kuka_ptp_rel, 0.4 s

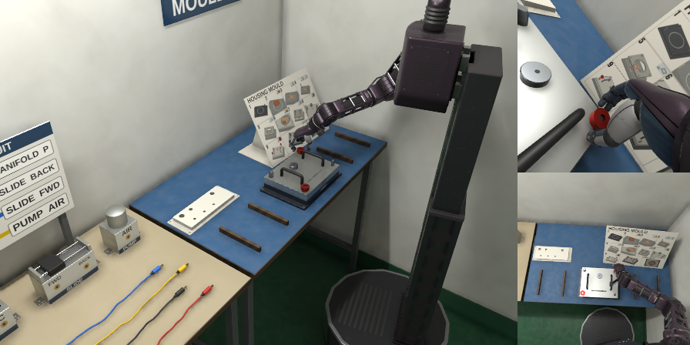R joints 19 32 -53 94 4 -56 56, 459 -120 76, 0 0 -100, 100 4 0, 41, tips 13 13 104, 20 66 105, 5 66 105, -8 34 54, -18 33 49. Torso joints 881. Base. Camera 1 1423 1070, 32 -76 -57, -92 -38 0

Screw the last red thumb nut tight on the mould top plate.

PTP_REL {A1 19.38, A2 8.53, A3 -24.94, A4 -7.88, A5 40.56, A6 26.07, A7 -43.61}
SET_ring({ring_x 0.0, ring_y -0.1, ring_z 1.0})
